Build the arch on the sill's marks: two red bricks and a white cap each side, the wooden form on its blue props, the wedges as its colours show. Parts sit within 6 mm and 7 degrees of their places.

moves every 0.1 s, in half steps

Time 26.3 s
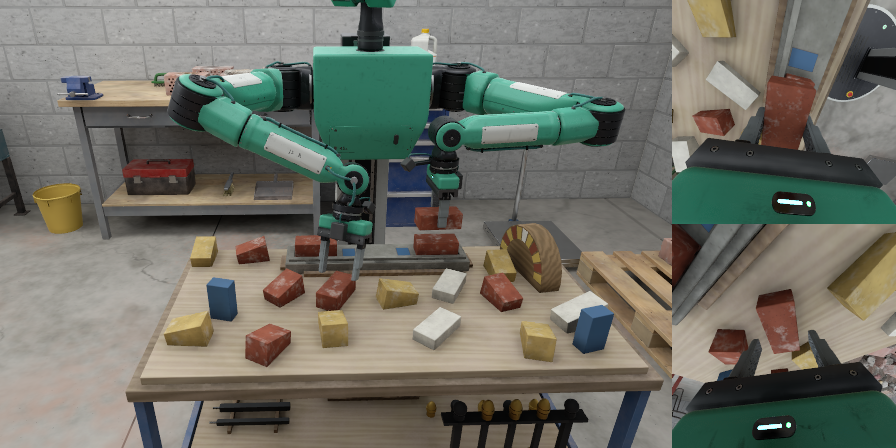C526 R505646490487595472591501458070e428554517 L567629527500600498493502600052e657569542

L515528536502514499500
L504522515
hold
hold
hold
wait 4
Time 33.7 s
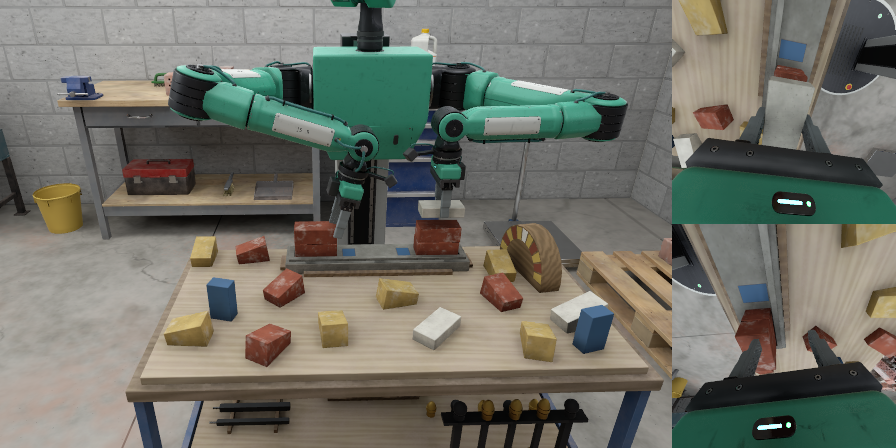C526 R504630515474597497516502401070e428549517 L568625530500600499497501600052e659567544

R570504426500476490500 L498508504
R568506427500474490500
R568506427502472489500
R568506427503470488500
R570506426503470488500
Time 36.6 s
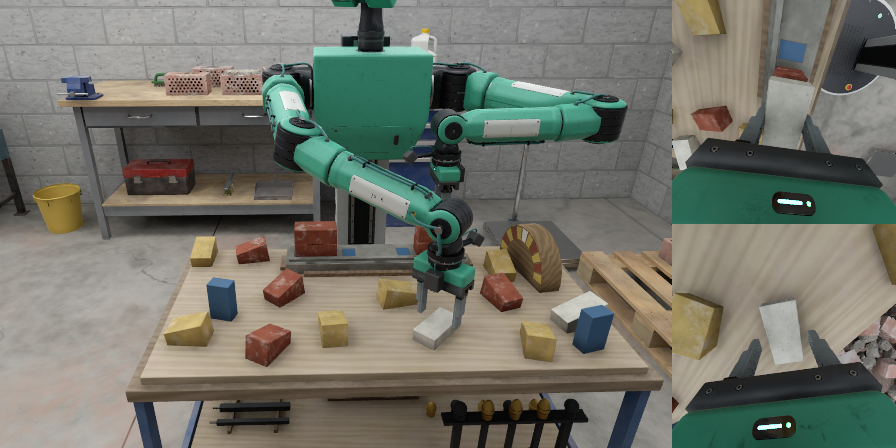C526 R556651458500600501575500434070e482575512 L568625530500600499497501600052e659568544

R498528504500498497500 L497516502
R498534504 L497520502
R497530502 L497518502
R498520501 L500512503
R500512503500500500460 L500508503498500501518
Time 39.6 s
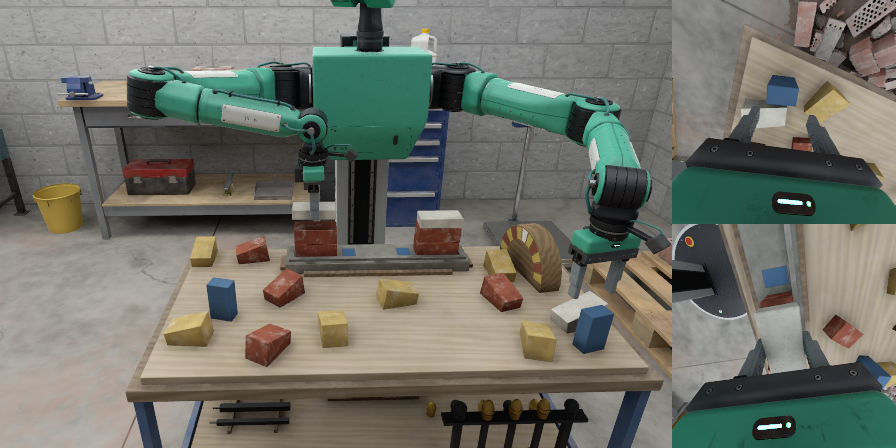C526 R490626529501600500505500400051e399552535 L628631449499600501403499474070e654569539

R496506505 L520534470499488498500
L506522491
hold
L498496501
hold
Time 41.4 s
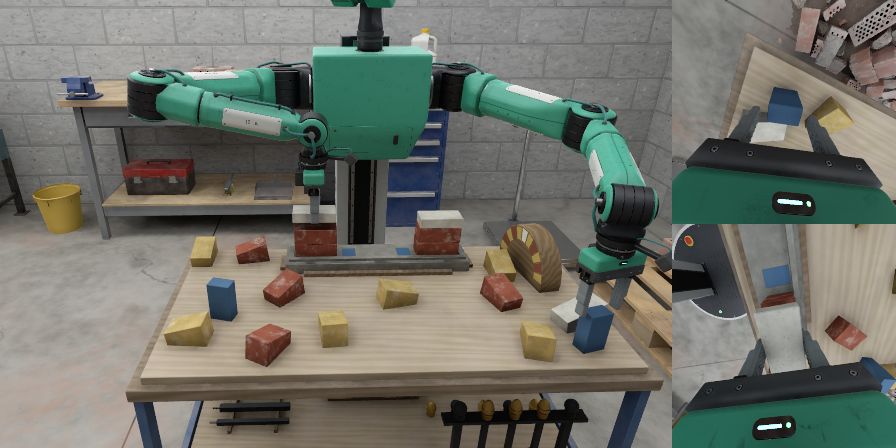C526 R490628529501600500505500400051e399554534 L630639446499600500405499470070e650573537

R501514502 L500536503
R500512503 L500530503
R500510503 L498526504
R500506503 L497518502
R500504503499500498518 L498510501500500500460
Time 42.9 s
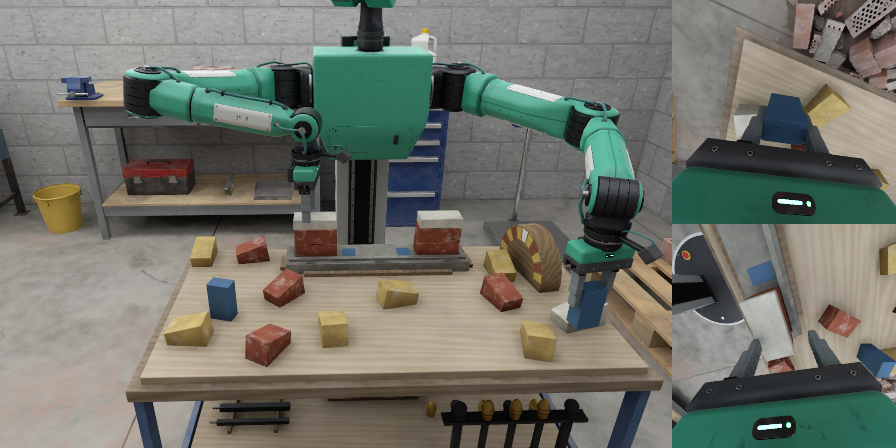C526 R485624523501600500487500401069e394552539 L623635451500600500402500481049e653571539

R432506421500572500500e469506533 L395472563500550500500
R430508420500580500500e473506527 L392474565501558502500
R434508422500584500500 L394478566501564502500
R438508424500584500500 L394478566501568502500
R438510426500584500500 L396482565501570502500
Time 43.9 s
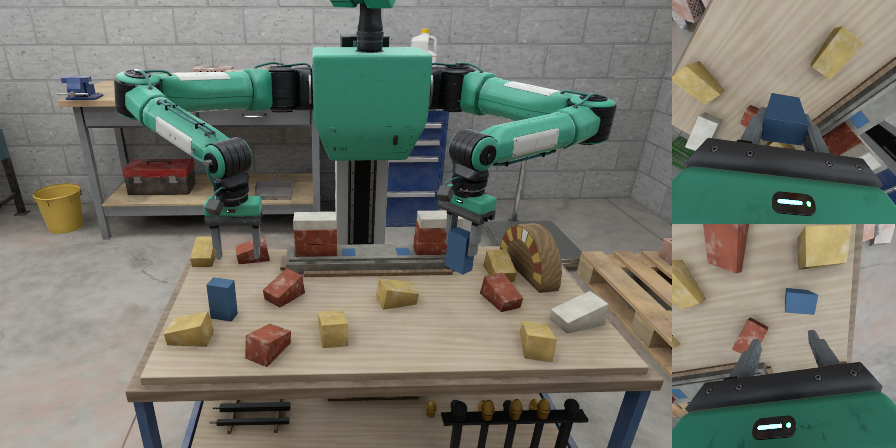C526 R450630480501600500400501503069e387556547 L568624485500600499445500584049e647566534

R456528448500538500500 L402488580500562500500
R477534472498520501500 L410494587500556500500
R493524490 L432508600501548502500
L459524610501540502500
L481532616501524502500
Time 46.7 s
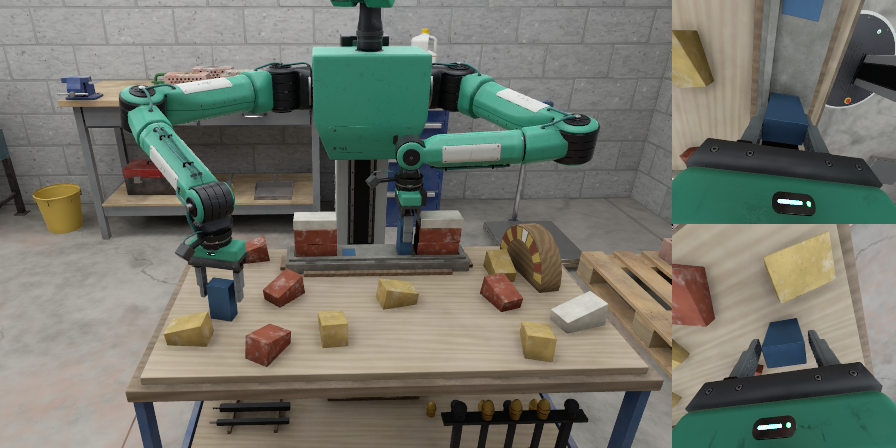C526 R443648472500600500403500523069e389563543 L547641529500600500497500600051e639577530

R501502502498502501460
R502500503500500500460
R501498502500500500490
R501494502500500500490 L501494502
R501474502500500500490 L501478502
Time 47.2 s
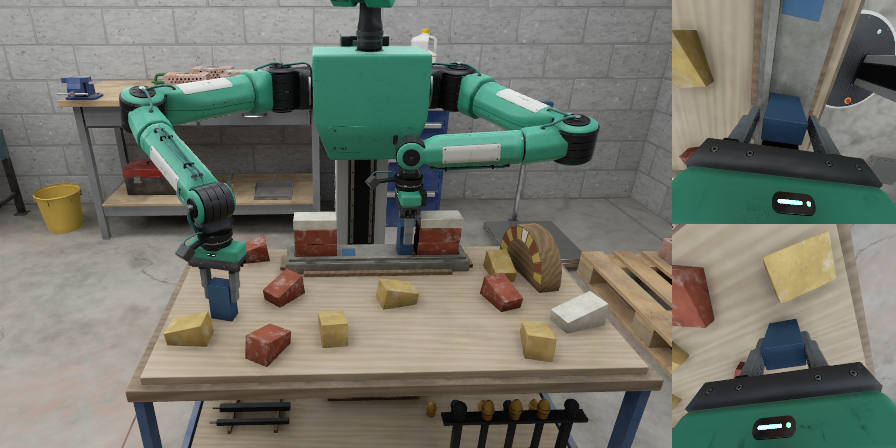C526 R444648472500600500403500523049e390564543 L547640529500600500497500600070e639577530

R502452503500498500500 L501454502
R513438508500492500500e500474500 L502428503500498500500e502482499
R532438513500482500500e506472495 L507412502500492500500e507450500
R564446522500466500500e517478482 L532424499500480500500e530444513
R591460535500452500500e529484471 L558446494500468500500e555462534
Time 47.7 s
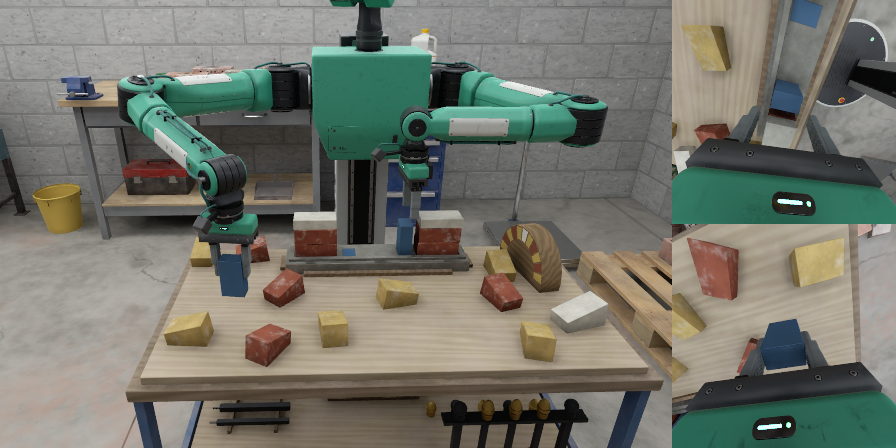C526 R452634475501600500400501505049e390558543 L551622529500600499487501599070e642567530

R607470540501440502500e535486467 L590470493501452502500e581484562
R609472539500430500500e541488462 L607482490500440500500
R607474540500426500500e545494459 L612492489500430500500
R603476538500424500500e549492459 L607496490500426500500
R600480540500422500500e553492458 L603500491500424500500
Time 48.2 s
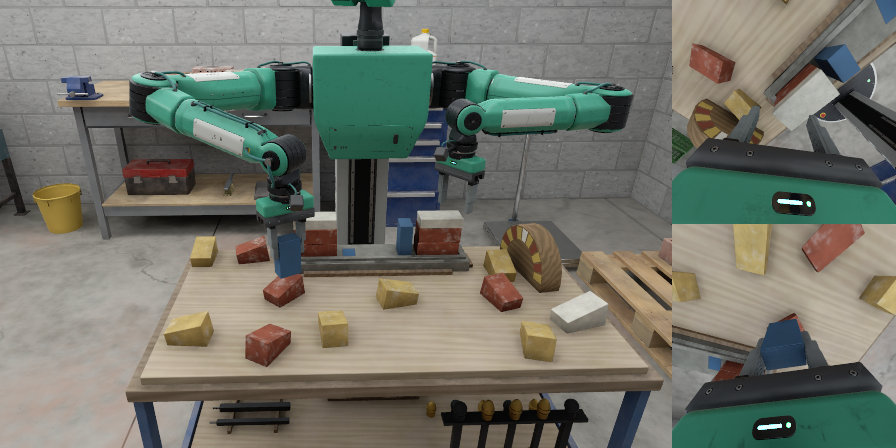C526 R480628485500600500418500443049e400554533 L578619525499600500433499574070e665564550

R598482542500422500500e561492457 L603504491500424500500
R599480543500422500500e562490459 L603502488499422498500
R599482549500422500500e563494461 L604504490500424497500
R596486558500426500500e567492463 L606506489502428499500
R587494570500432500500 L607508490500430500500
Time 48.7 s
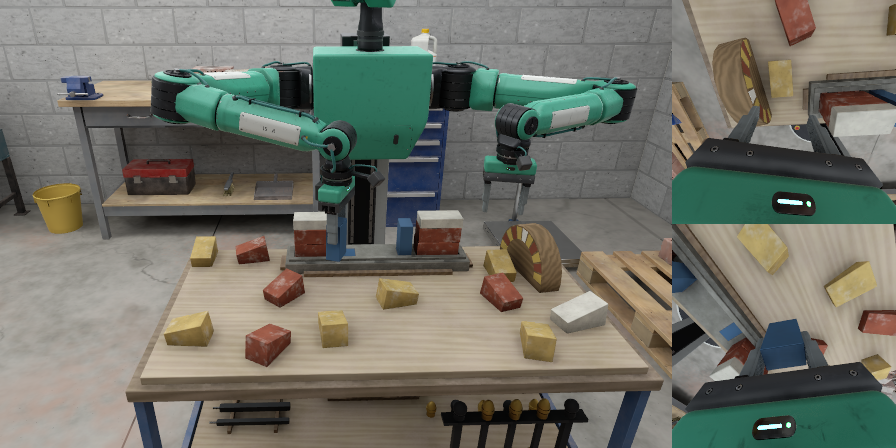C526 R506624498500600500475500403049e416552523 L606621522499600501401499514070e680564574

R560508587500442500500 L604510490500440500500
R530522600502454499500 L594514490499452498500
R507532610502472499500 L564524495499470498500
R495534608502488499500e503516498 L532530499500486497500
R492526590e506510498 L512520499
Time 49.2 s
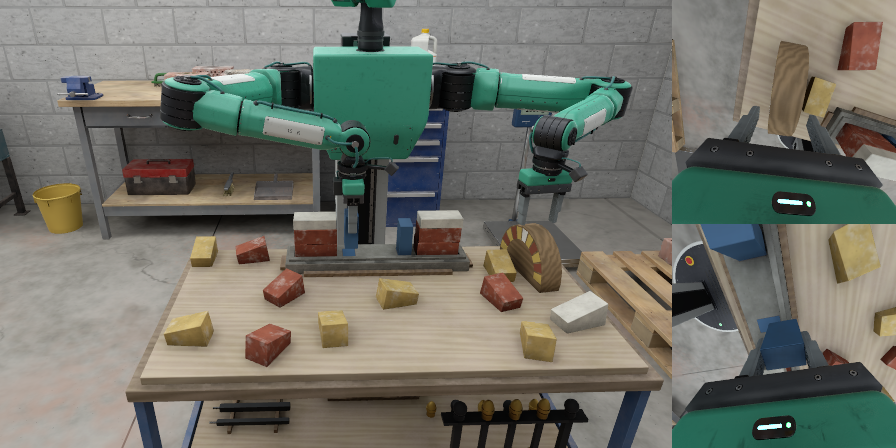C526 R512631524500600500504500400049e421555520 L625627520500600500402500482070e686566589

R495516564 L500508500500498500500
R496508535
hold
hold
hold
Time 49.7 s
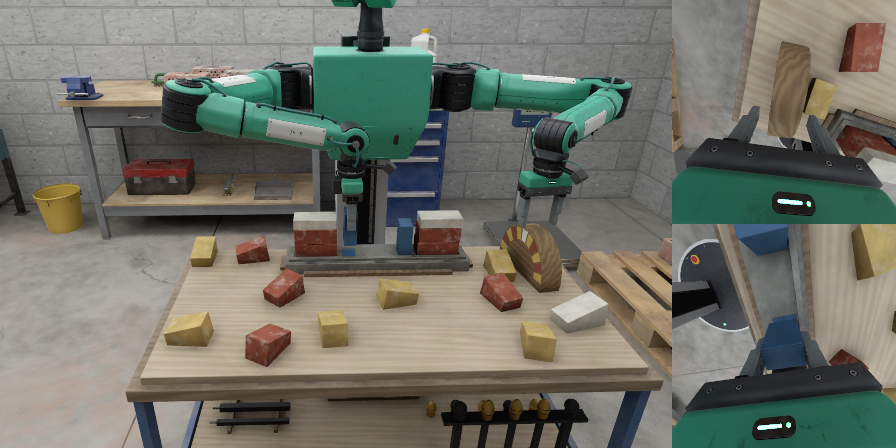C526 R512633530500600501504501400049e422556519 L625627520499600500402499482070e686566589

hold
hold
hold
R496498501 L497496502
R496500501 L494496502
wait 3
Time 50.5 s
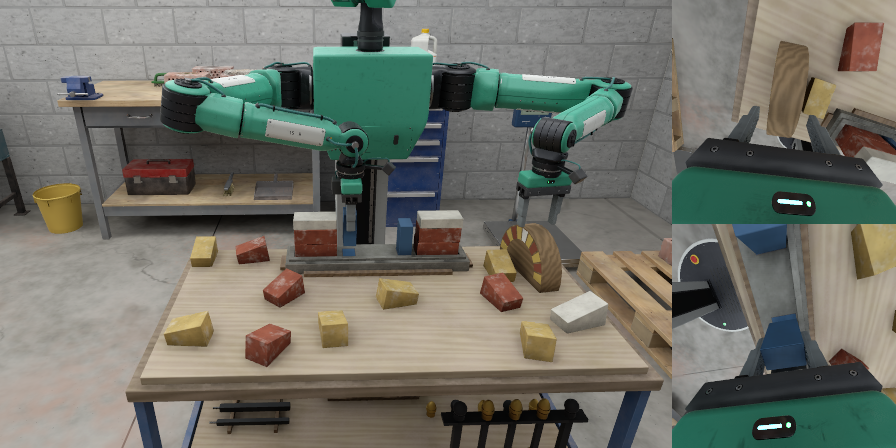C526 R512633530500600501504501400049e422556519 L624627520499600500402499482070e685566589

R497510502 L497516502
R495520504499498498500 L492534503499500498500
R495526504 L494542502
R496524501 L497540502
R498522501 L498536501
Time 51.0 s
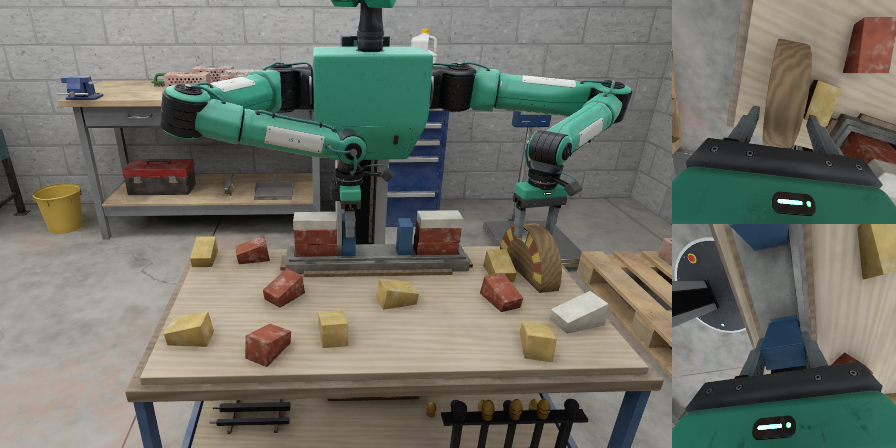C526 R511638530501600500505500400049e421560519 L624635520500600500402500482070e685568588

R498518501 L497530502
R498512501 L497520502
R498506501498500501521 L498512501500500500460
R498502501 L498504501500500500460
L498498501499500498460
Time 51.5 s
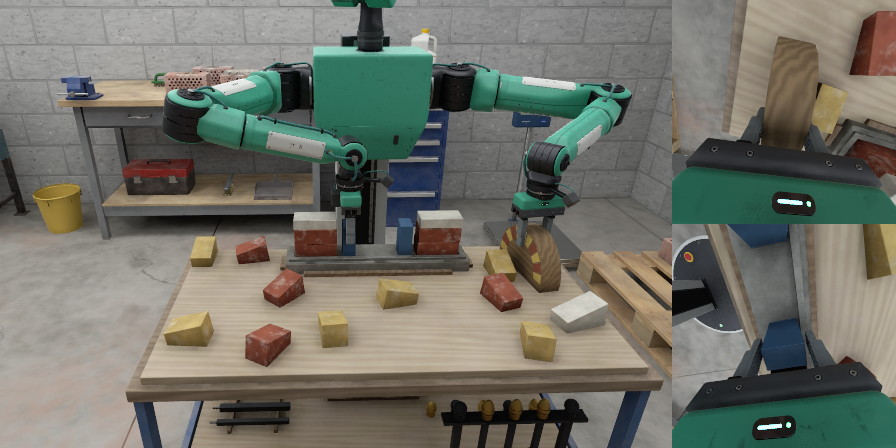C526 R512641530500600500505500400070e422561519 L624641520500600500402500482050e685570587

L497498502500500500490
R497496502 L497494502500500500490
R497478502 L498476501500500500490
R497454502 L498448501e503480500
R498428504500498500500e494454505 L498414501
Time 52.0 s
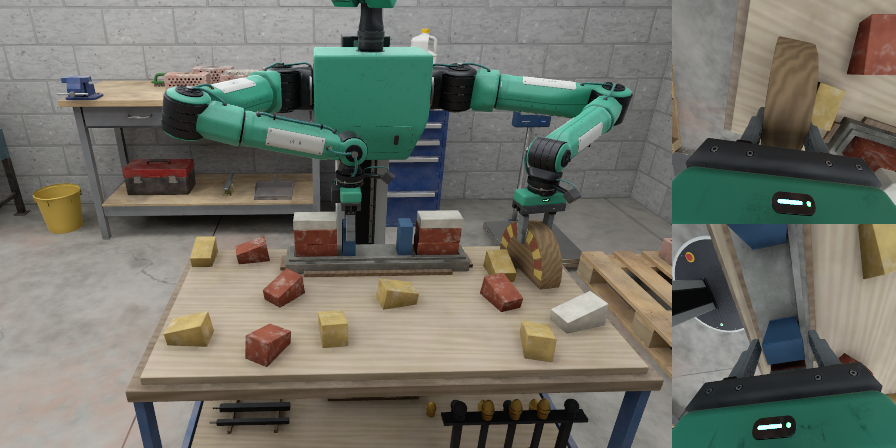C526 R511637530500600500505500400070e421559519 L624637520500600501402500482050e685568587

R497414500500494500500e493444508 L497386502499502498500
R496428478500484500500 L494372502499508498500
R491458454501472504500 L485374504499516498500
R487484422499458508500 L455386503500530500500
R483504400497444510500 L420404507500544500500
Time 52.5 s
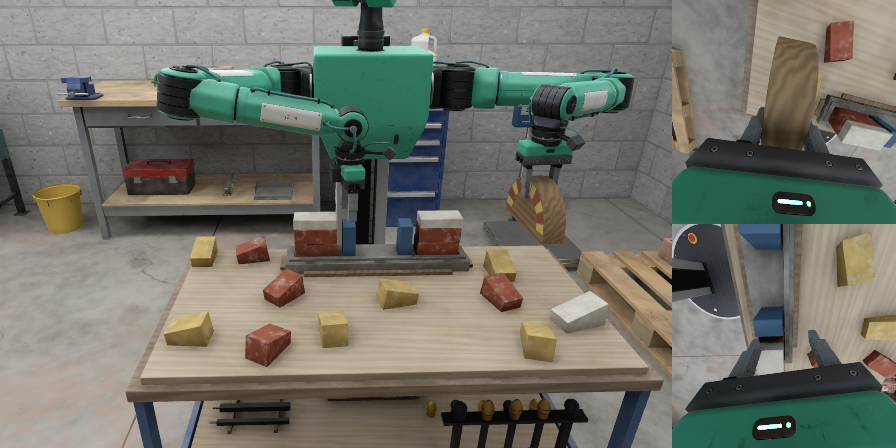C526 R510622520497600499525500403070e420550521 L620607520500600500400500494050e684560585

R481516394494434509500e509504496 L396428507500552500500
R483520396494428509500e511502494 L384446509500558500500
R484522398492424509500e512508493 L381460514500562500500
R486524401489424508500e508512494 L381468514498566501500
R486526401488424507500e506512495 L380476512500568500500
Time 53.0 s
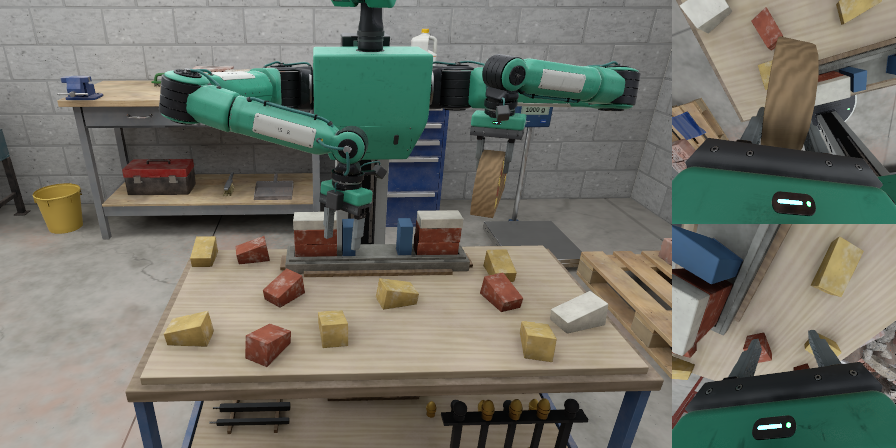C526 R506628492492599491579500438070e422551520 L591594523501600500411501546050e673554561

R488526400486424505500 L380480512500568500500
R487528395486426505500 L380484512501566502500
R489532394487430502500 L378486513501566502500
R490536396488438501500e508530494 L377488512500564500500
R491538404490448500500e514532492 L375490513498562501500
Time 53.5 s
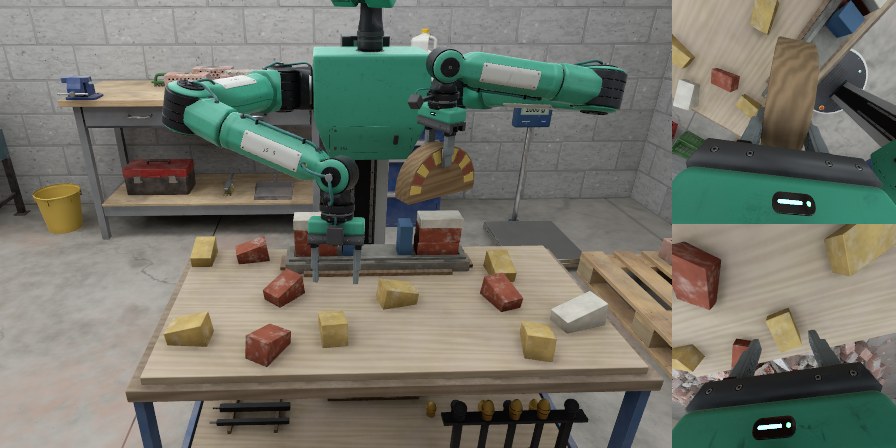C526 R503636464500598478600500498070e423557518 L559590526501600500454501589050e649550536

R494540432492466499500e520530490 L375496513498556501500
R498540464494482499500 L378506513500550500500
R500524487 L400524512501540502500
L427542509501528502500
L465552506500514500500
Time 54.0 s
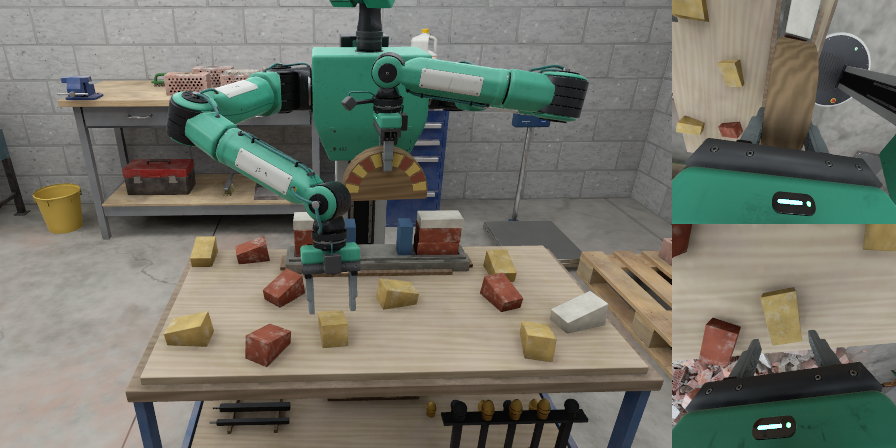C526 R502644454504597475599500515070e426562517 L531595529501600500494500600050e622552521

L490548503498506501500
L501530502
hold
hold
hold
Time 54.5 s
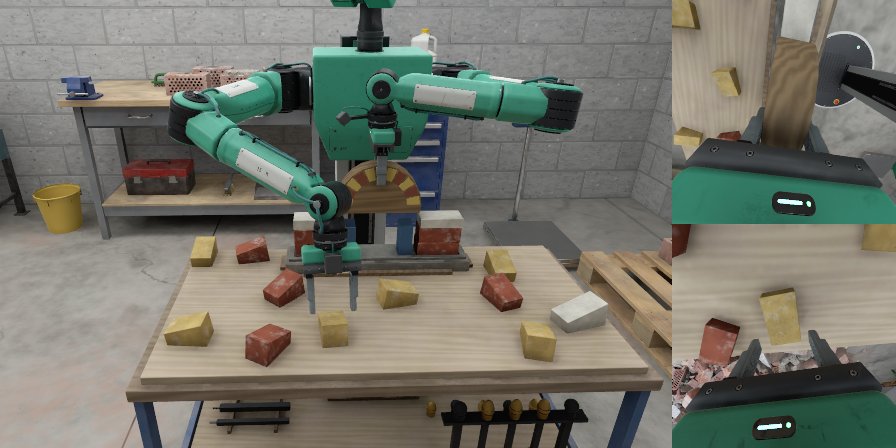C526 R502644454504597475599500515070e426562517 L529603529500600499497501600050e620556520

hold
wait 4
R502496503 L504496502
R504496502
hold
hold
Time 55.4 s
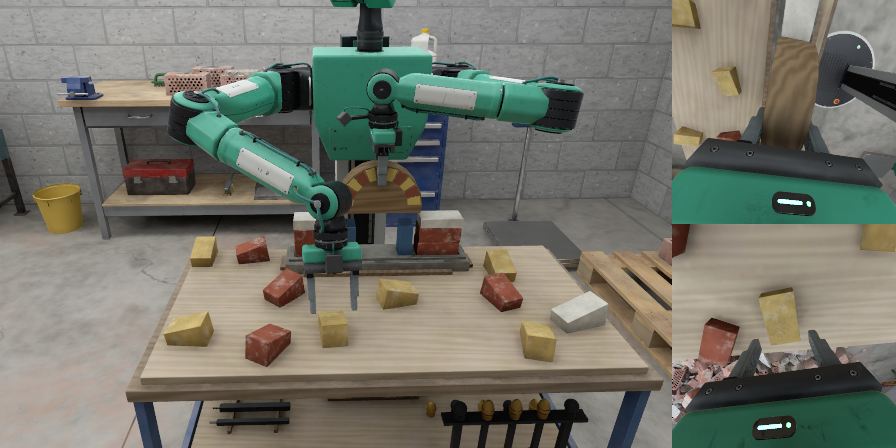C526 R503644454504597475599500515070e426562517 L530603529500600499497501600050e621556521

hold
R500518500 L500508503502500499500
R503538498501500502500 L500520503503500500500
R503546498 L501526502
R504542495 L501522502
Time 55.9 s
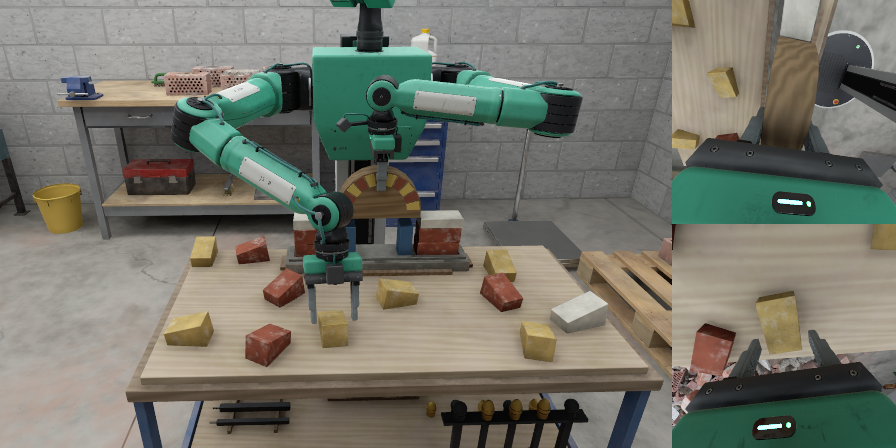C526 R503650454503597476599500515070e428566516 L530607529500600500497500600050e621559520

R500538497500500500500 L501520504
R500530500 L501516504
R500520500 L500510503
R503510500500500500460 L501506502500500500520
R501504502500500500460
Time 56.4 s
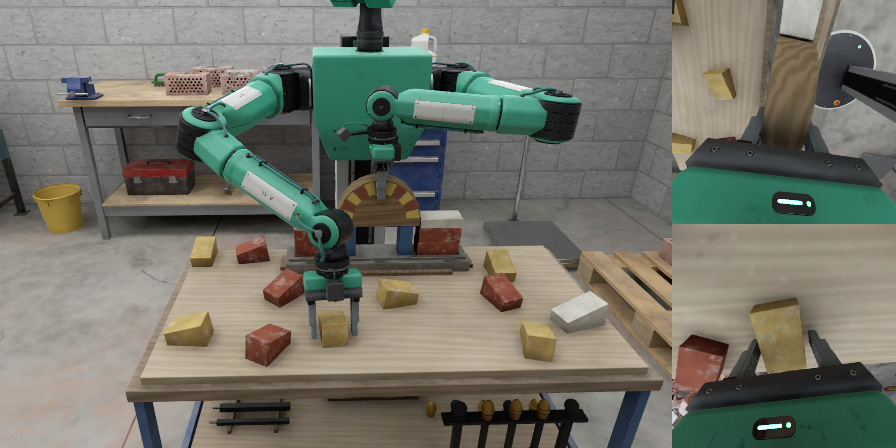C526 R503658453503597476599500515062e430570516 L530612529500600500497500600053e621562520

R501500502500500500460
R500498503500500500490
R500494503500500500490 L500496503
R500478503500500500490 L500478503e503482500
R501452502 L501458502
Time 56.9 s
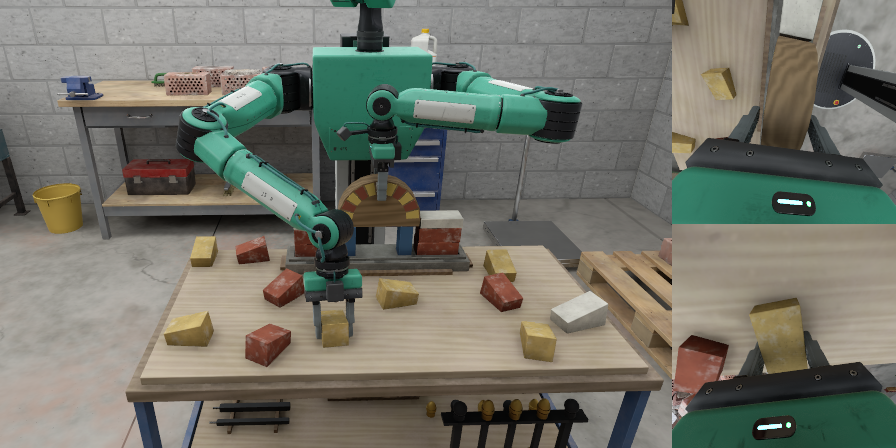C526 R503657453504597476599500515052e430570516 L530610529500600501497499600070e621560520

R502422503499504498500e493458500 L502438503500496500500
R498404511500510500500 L510434503500492500500
R490408537500524500500 L533456498500486500500
R484422566500538500500 L561488492500476500500
R481438589500552503500 L589512489500464500500
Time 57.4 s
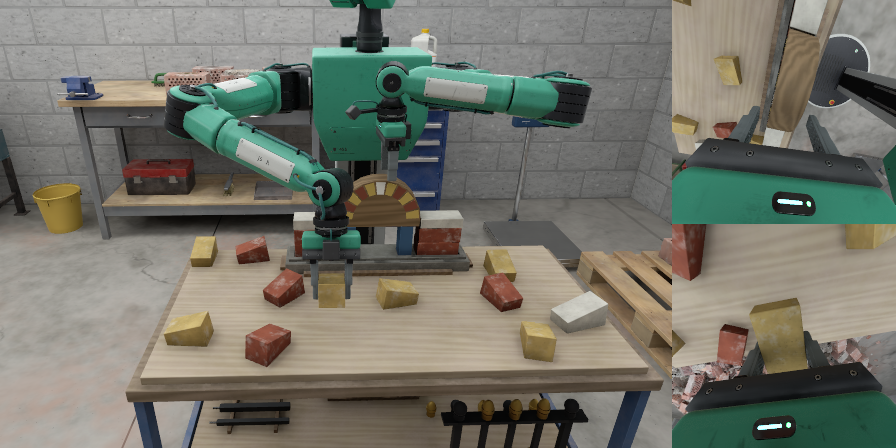C526 R501637460500597475600499498052e423558518 L536599527500600501486499599070e628554523

R477446599501564502500e472460516 L608522487499452498500
R476454605501570502500e478464514 L613526488499442498500
R476458605500574500500e484470512 L610528488500438500500
R475462603500576500500e486480511 L606530486500434500500
R475462603501576502500e487482510 L605530487499432498500
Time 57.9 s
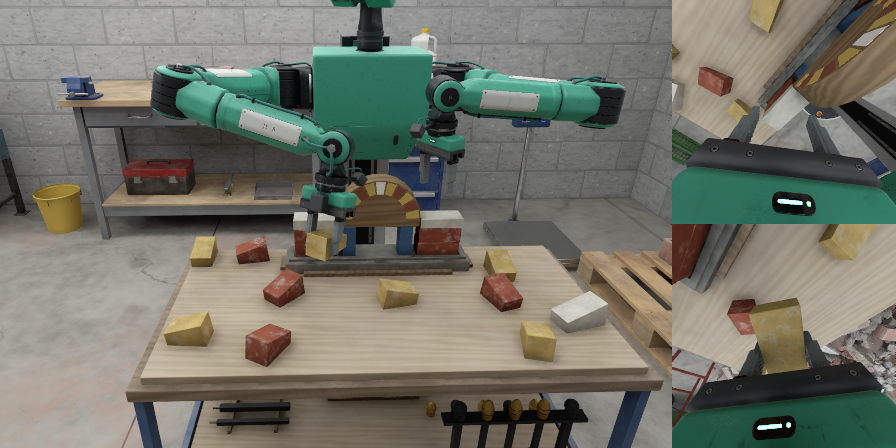C526 R495625486485597480579500439052e416549523 L565606523499600501438499578070e655559541

R474464606501576502500e486480511 L602532487499432498500
R475464611503576500500e482480513 L603536488499434498500
R476464612502572499500e479482515 L602540487499434498500
R476466615500566500500e479484515 L600546488499436498500
R477472607501554502500e485488514 L592562489500442500500
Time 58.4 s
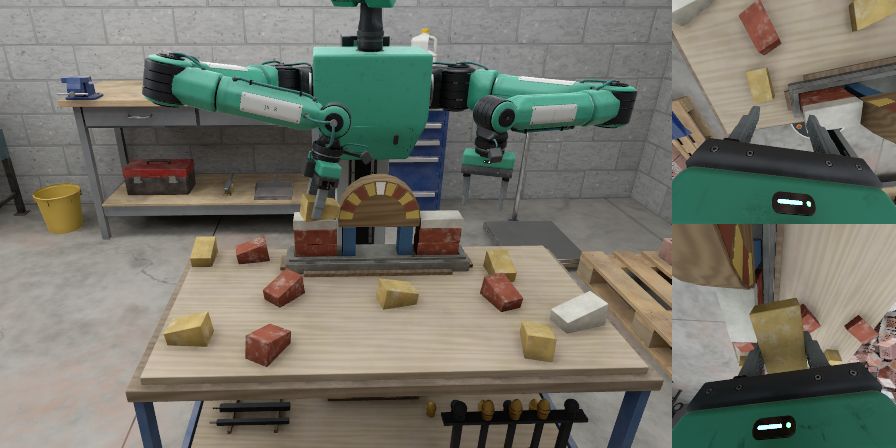C526 R489616515476597493526500403052e411543527 L593617519500600500404500528070e674564563

R481484592503542500500e487490512 L580578490500448500500
R489506563502526499500e494504505 L551594495499460498500
R498522534500514500500 L522596496499474498500
R501520514 L504582499500486500500
L500556500
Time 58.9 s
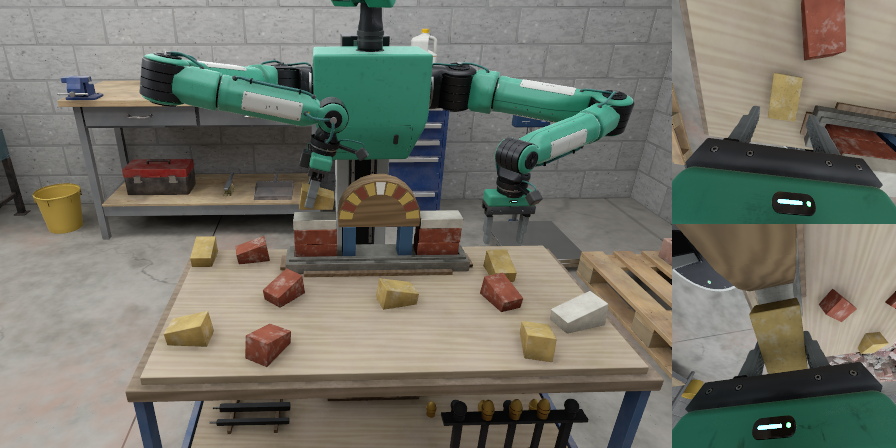C526 R487617529474597499504500400052e410544528 L605640517500600501400500496070e678572571

L498526504
L498506504
L497498502
R498498501
R498498501
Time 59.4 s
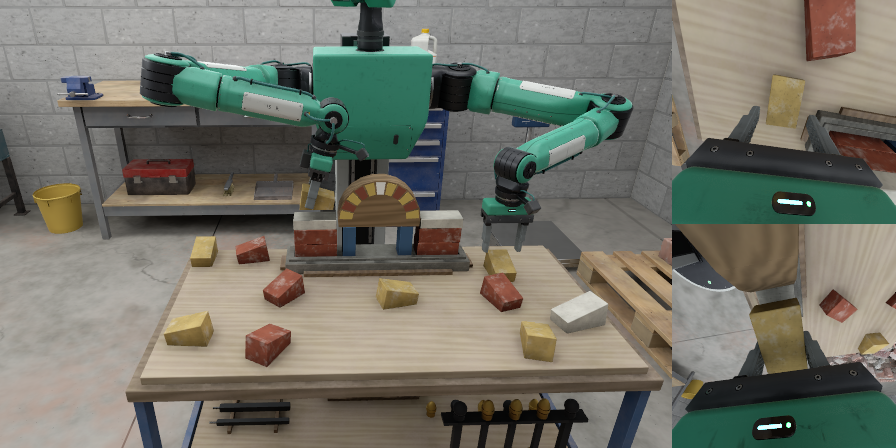C526 R487617529474597499504500400052e410544528 L605644517500600500400500495070e678573571

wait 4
R498498501
R497498502 L497498502
hold
hold
L498498501
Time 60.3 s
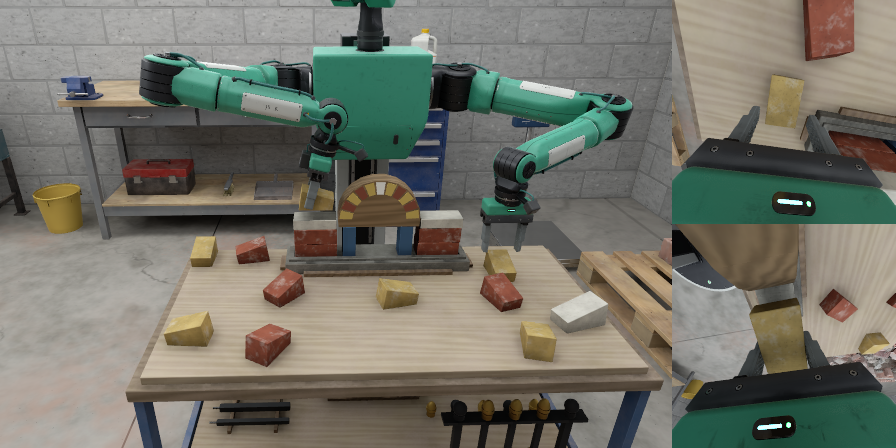C526 R486618529474597499504500400052e410544528 L605644517500600500400500495070e678574571

hold
R501502502500500497500 L500508500
R504510502 L501526502
R507516502500500497500 L500540503e493510490
R510518503500500497500 L500544500499500498500
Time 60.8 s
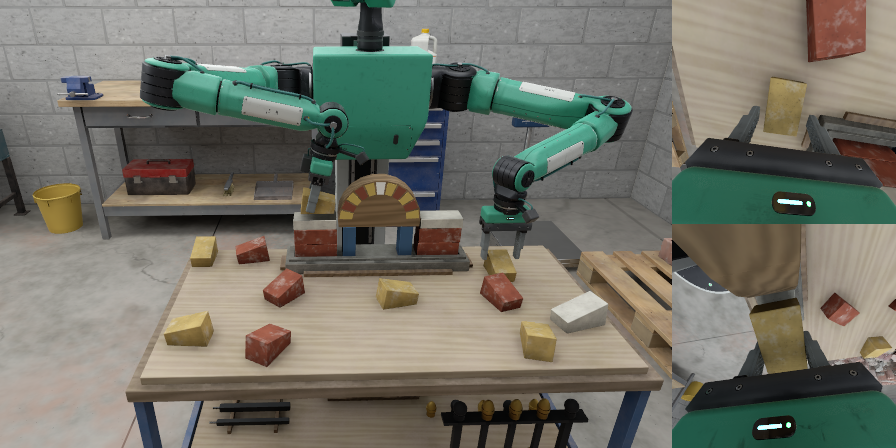C526 R488620529476597500504501400052e410546527 L605650517500600500400500495070e678575571

R507516502500500497500 L500542500
R507514502 L500536503
R505510504 L500526503
R502504503 L500516503
R501502502500500500518 L498508501500500500460
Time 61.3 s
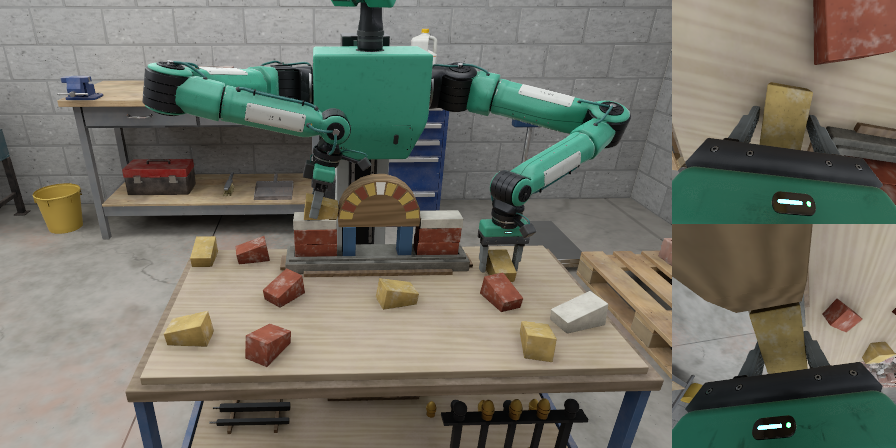C526 R489624529477597500504501400052e411548526 L605658517500600500400500495068e677578569

L498500501500500500460
R498500501 L498498501500500500460
L497498502500500500490
R500486503 L498486501500500500490
R502464503 L500466503500500500490
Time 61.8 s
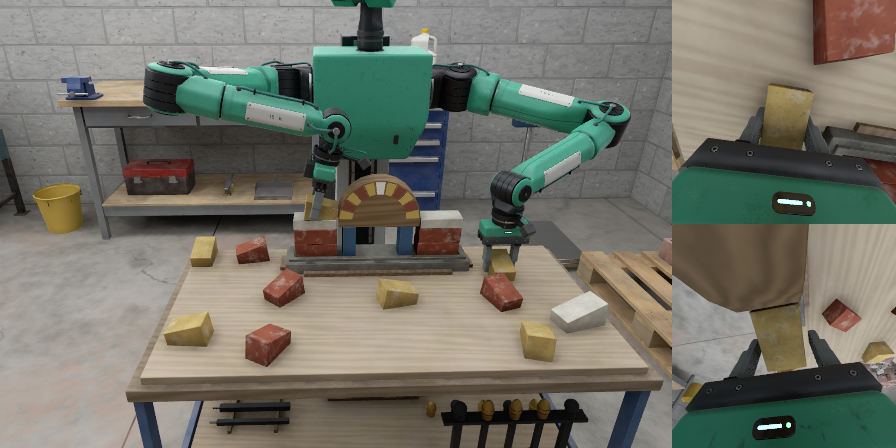C526 R489622529477597500504501400070e412548526 L605657517500600501400500495052e677578569

R507438502 L498436501
R508416504499500498500e498452511 L500406503
R499422506499498496500 L500386503500508500500
R483448508500498493500 L498376501500520500500e502454499
R457488509502496489500 L488382504500540497500e502456493
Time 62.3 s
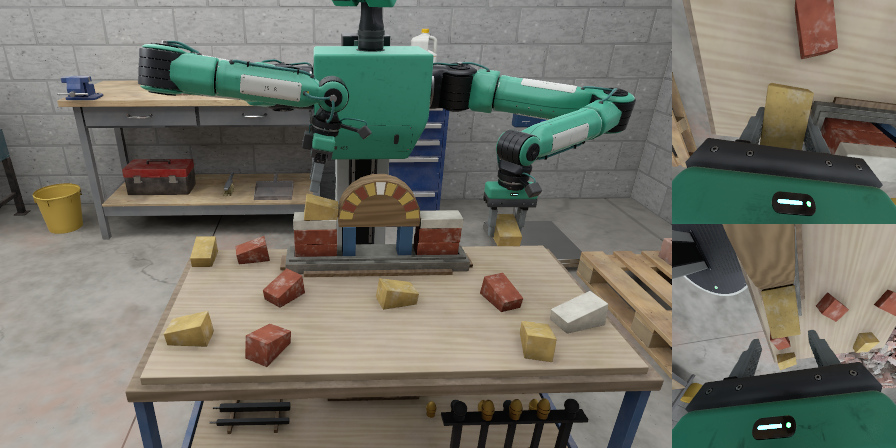C526 R489606530480598499506500400070e408539530 L605630517500600500400500506052e679570572

R431528511503492480500 L476396508500562497500e495464484
R415558513503490473500 L459418515502576499500e486472471
R409574515503488468500 L445436521500582500500
R409582518504488465500 L438456524500584500500
R412582518504488465500 L433472524500582500500
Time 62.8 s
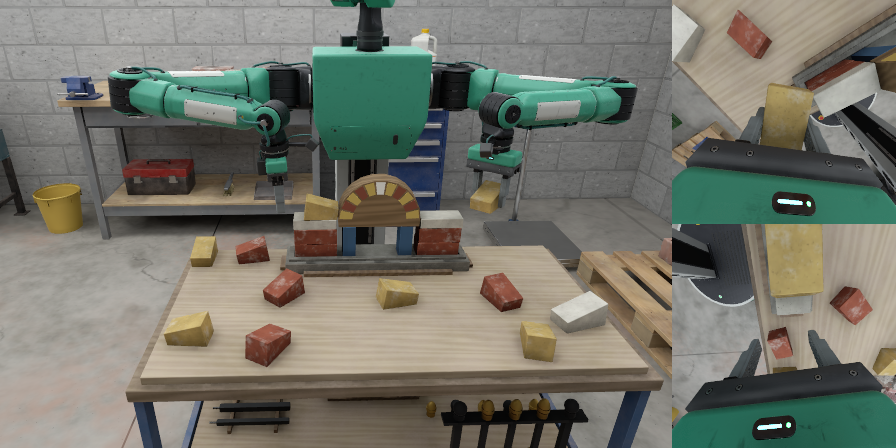C526 R467623533508600502516501401070e378556559 L592613522501600500428501570052e675563565

R414582519505488469500 L427482526501582502500
R420584517505488474500 L424490529503582500500
R438576514503492480500 L424498532502576499500e454498435
R467562509502496489500 L424504529500566500500e447498435
R489542506 L439514523501548502500e457506449
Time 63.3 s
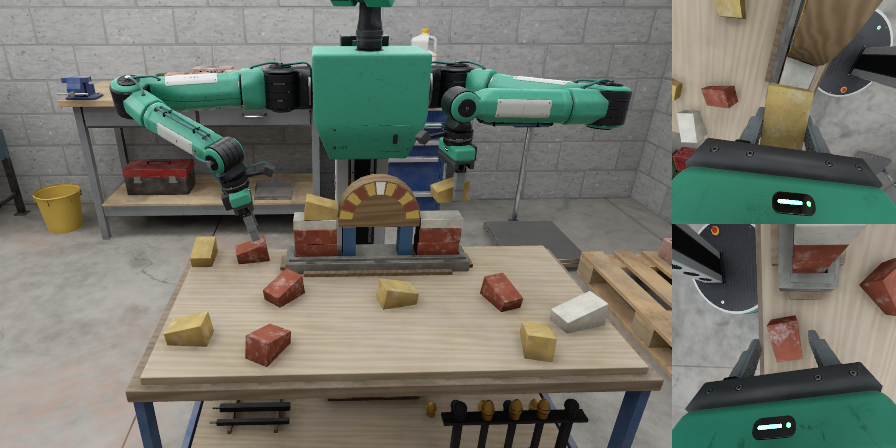C526 R452643537527596506523500403070e366565588 L572613529501600500488501599052e663562548

R500518503 L464530515501528502500e470516470
L485530506498512501500e488514487
hold
L501500504
hold
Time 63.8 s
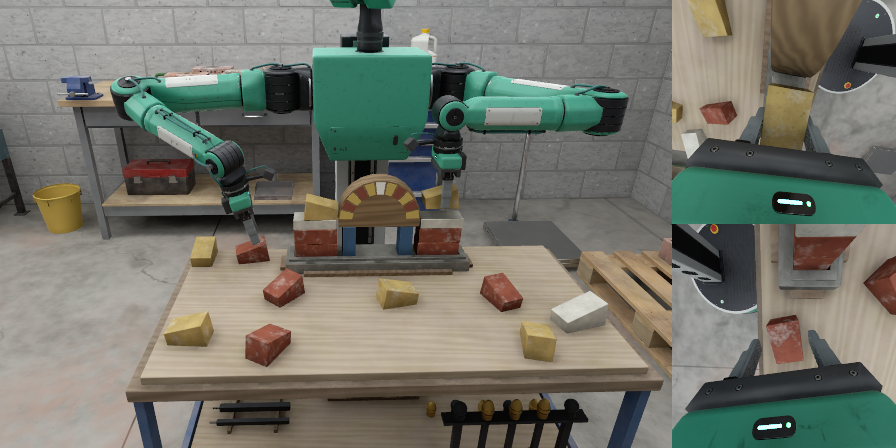C526 R451644537526596506523500403070e366566589 L568618530501600499497501600052e659564544

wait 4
L501496502
hold
R504498502e500492490 L504496502
hold
L504498502
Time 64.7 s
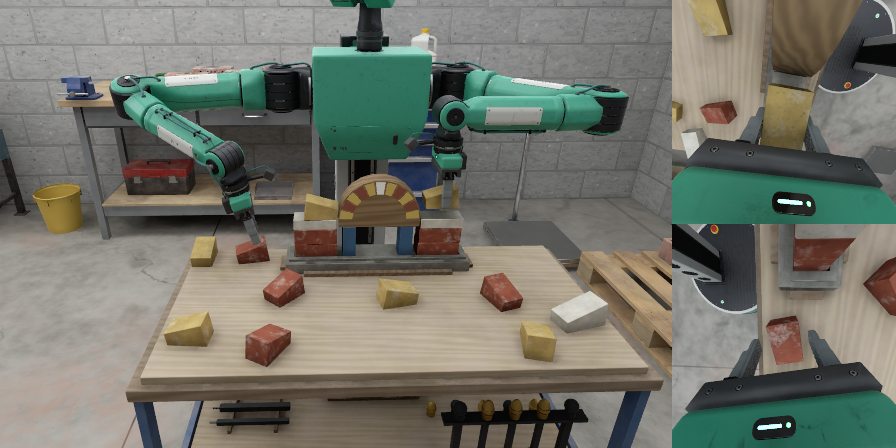C526 R452644537526596506523500403070e366565588 L569618530501600499497501600052e660564544

hold
hold
R504516502500498500500 L497506502501500502500
R508536504 L494514502
R508544504 L493518500501500502500
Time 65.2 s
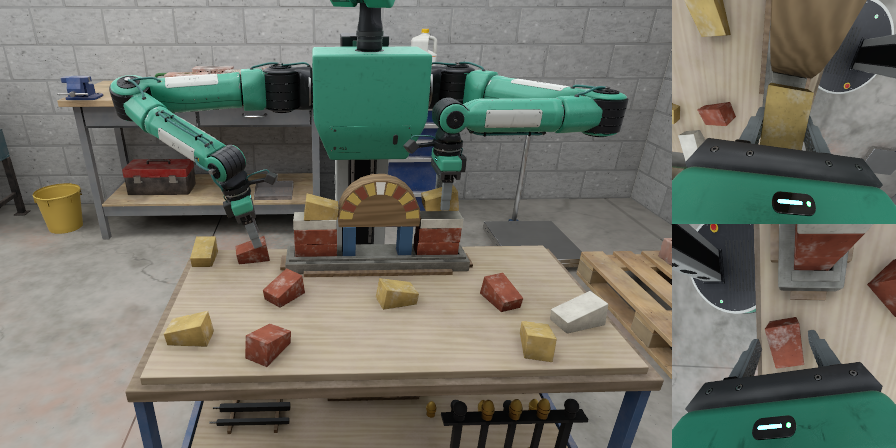C526 R453648537526596507524501403070e367566586 L568620530500600500497500600052e659565544

R507542502 L491516502
R507536502 L492514503
R505530504 L494510502
R504520502 L497506502
R502512503500500500460 L500506503500500500518
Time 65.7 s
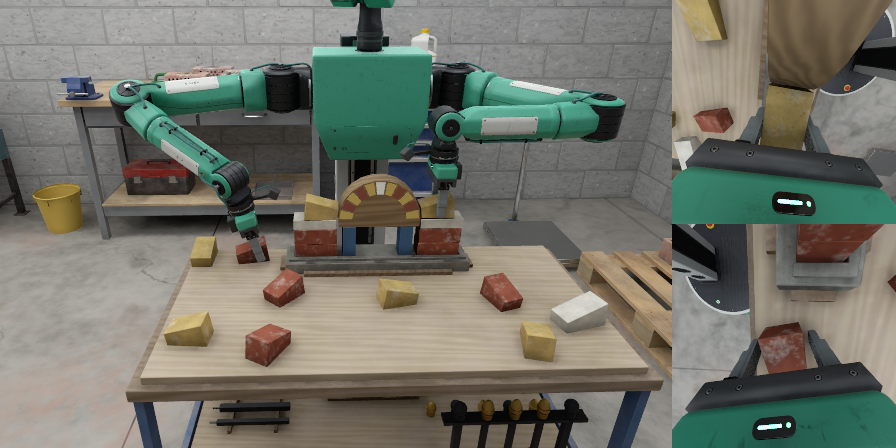C526 R454657537526596507524501403070e368568581 L566624530500600500497500600052e658568543

R501504502500500500460
R501498502498500501460
R501498502498500501460
R501494502500500500490 L501496502
R501474502500500500490 L501478502
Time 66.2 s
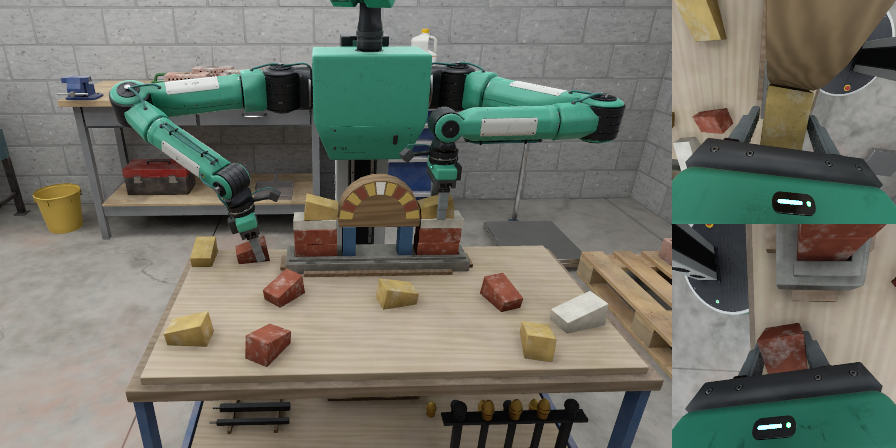C526 R454658537526596507524501403052e368568581 L566624530500600500497500600070e658568543

R501448502500500500490 L501456502
R501414502 L502432503
R502386503 L503418500
R501368504 L510426493500498500500
R504362502499500498500 L517448480500496500500
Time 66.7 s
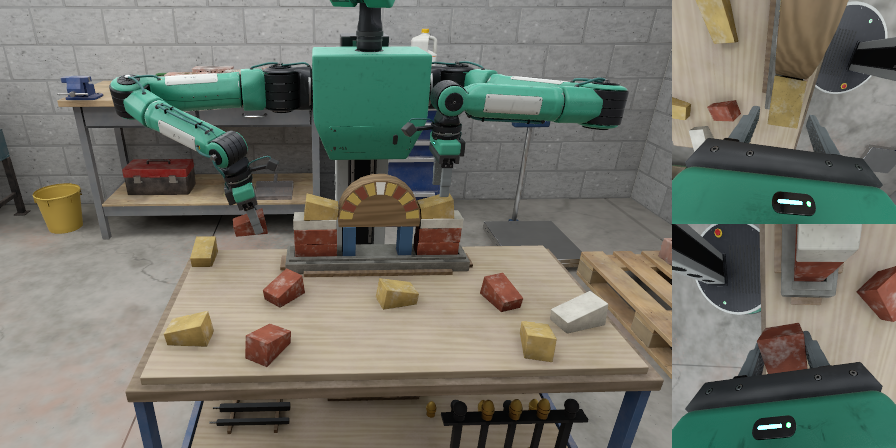C526 R454635537526596507524500403052e366564589 L567607529500600500496500600070e658560543

R518364501500502497500 L533482458500492500500
R537370500502502496500e507470475 L551512435500490500500
R567384500502502493500 L562534419500486500500
R593400498502504493500 L567546413500484500500
R613420498502506493500 L566552411500484500500e514518515
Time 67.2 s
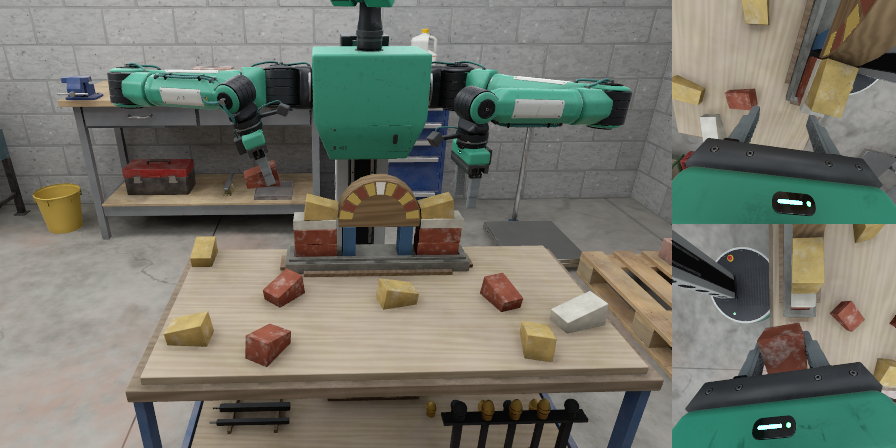C526 R466603537530595507521500402052e369556579 L579611511500600501486499599070e664563549

R625434497501506492500e556448381 L564554412499484498500
R630446498502506489500e572444382 L562550419497486500500
R633454498502506489500e580446386 L556546428497488500500
R636462499502506489500e592452389 L544536442497492500500
R638468497500508487500e601456398 L530524460
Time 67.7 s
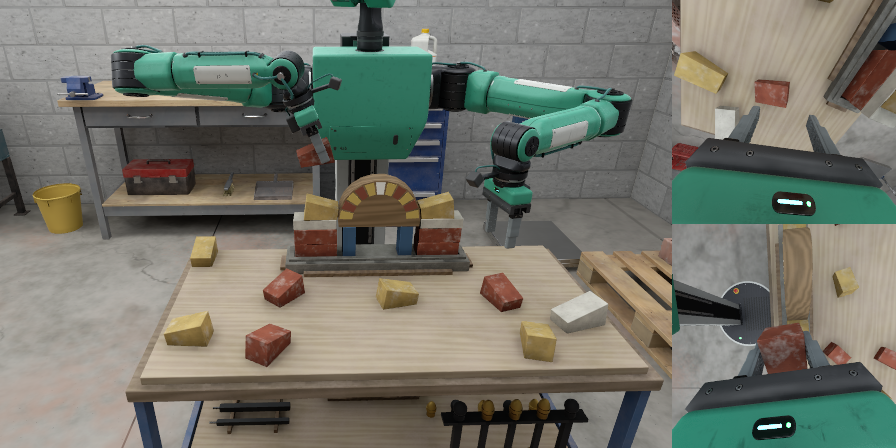C526 R500590536537593507516501401052e387542549 L594623490500600500474500597070e665567550

R638474497500508487500e610460406 L514512482
R638476497502508489500e613464414 L502502496
R638478497500506490500e622468422 L498498501500498500500
R639482496499506488500e624474433
R639488496499506488500e627478443
